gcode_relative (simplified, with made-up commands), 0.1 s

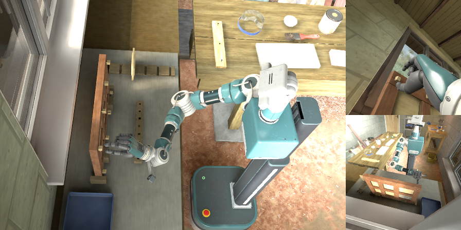R 660 98 315, 100 -1 1, -1 -1 100, 25, tips 15 19 124, 15 74 125, 6 44 74, -10 40 66, -21 39 60. Base. Camera 559 686 1615, -10 -49 -86, -99 3 10

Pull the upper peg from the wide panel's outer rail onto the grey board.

G91 G1 X5.5 Y-0.1 Z-2.5 A0.2 B0.5 C0.0 S20.5
M100 (thumb) -0.4 4.5 -0.5
M100 (index) 0.2 -4.1 0.0
